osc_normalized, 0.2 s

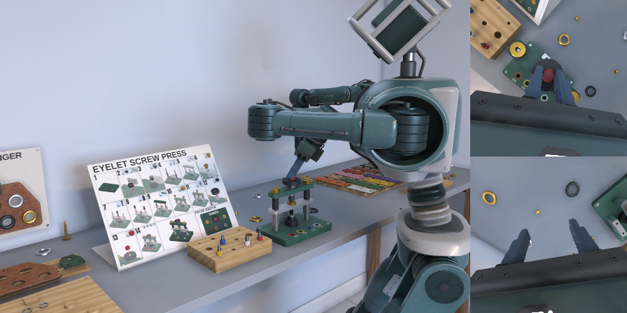R 351 -341 194, -1 -1 -100, -38 92 0, 67. L 340 -85 189, 51 -5 -86, -8 -100 0, 21. Base. Camera 134 1192 540, 28 -93 -22, -96 -29 -3

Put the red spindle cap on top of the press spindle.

[0.000, 0.000, 0.000, 0.000, 0.000, 0.000, -0.22, 0.000, 0.000, -0.006, 0.002, -0.004, -0.001, 0.35, 0.000, 0.000, 0.000]
